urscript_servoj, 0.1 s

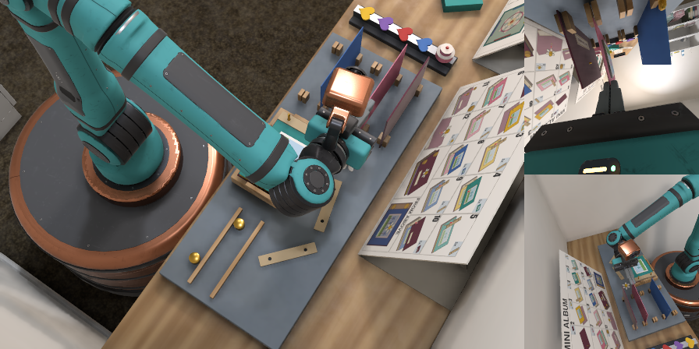R joints 25 -2 121 75 83 -116, 627 -27 152, 39 87 -28, -91 42 2, 1. Base. Camera 584 -568 1140, -11 36 -93, 98 17 -5
servoj([0.4354, -0.0430, 2.1036, 1.3114, 1.4463, -2.0297])
rq_move(254)
set_base([0.000, 0.000, 0.0000])

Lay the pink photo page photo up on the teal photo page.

servoj([0.4878, -0.0460, 2.0649, 1.2456, 1.5168, -1.8157])
rq_move(255)
set_base([0.000, 0.000, 0.0001])
